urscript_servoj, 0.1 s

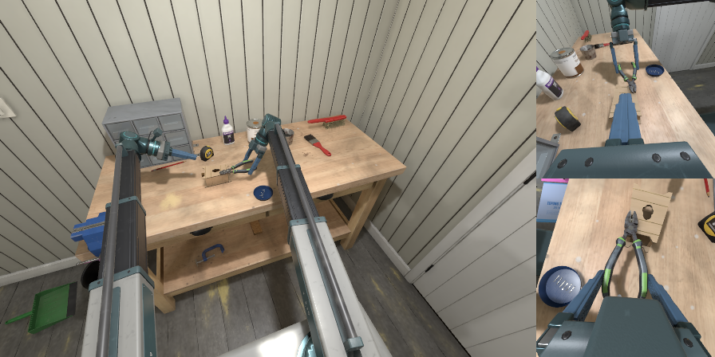R joints 11 188 207 30 -96 -102, 829 -199 944, -2 50 -86, 100 5 1, 76. L joints 5 196 228 62 -98 -95, 856 28 1039, -7 -88 -46, -100 8 -1, 0. Torso joints 662. Camera 42 -28 1618, 69 -24 -68, -33 -94 0
servoj([0.1883, 0.188, 0.207, 0.5172, -1.6838, -1.7829]) # right
rq_move(12) # right
servoj([0.0834, 0.196, 0.228, 1.0826, -1.7153, -1.6564]) # left
rq_move(255) # left
set_torso([0.662])

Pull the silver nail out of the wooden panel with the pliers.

servoj([0.1790, 0.194, 0.214, 0.5076, -1.7019, -1.8215]) # right
rq_move(39) # right
